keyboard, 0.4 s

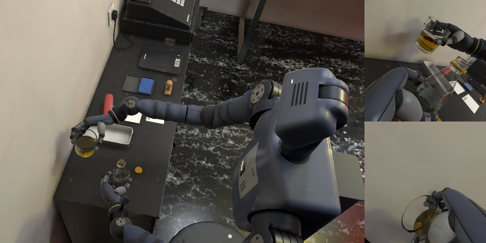R -208 1074 666, -27 44 -86, -96 -16 22, 68, tips 15 6 124, 20 88 125, 4 89 125, -13 89 122, -28 88 109. L -73 1179 597, 36 35 87, 92 0 -38, 52, tips 16 -12 124, 24 -78 125, 6 -79 125, -10 -43 56, -22 -42 51. Camera 1281, 11 80 60, 99 -14 0

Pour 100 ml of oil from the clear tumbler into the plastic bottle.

R> d29 r14 s12 i8 q10 j7 x14 L> x15 thumb -1 0 0
